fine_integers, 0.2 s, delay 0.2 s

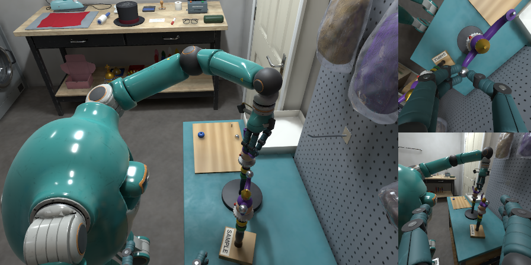R 266 -306 410, 32 95 -7, 94 -31 13, 126, tips 0 -75 146, 12 74 147, -12 74 147. L 528 54 326, -1 0 -100, 79 61 -1, 8, tips 0 12 144, 12 -14 146, -12 -12 146. Base. Camera 323 -564 934, 4 76 -65, 100 -6 -1
26604,-30602,41019,-14584,-11991,-14861,12610,0,-7490,14558,1151,7363,14674,-1152,7363,14674,52761,5406,32588,-13779,-28165,64,786,0,1234,14422,1152,-1365,14608,-1151,-1157,14588,0,0,0

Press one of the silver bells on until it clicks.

26620,-30616,41050,-14581,-11993,-14868,12610,0,-7487,14559,1151,7361,14675,-1152,7360,14675,52763,5406,32788,-13792,-28180,57,839,0,1296,14458,1152,-1493,14660,-1151,-1303,14579,20,-4,-3
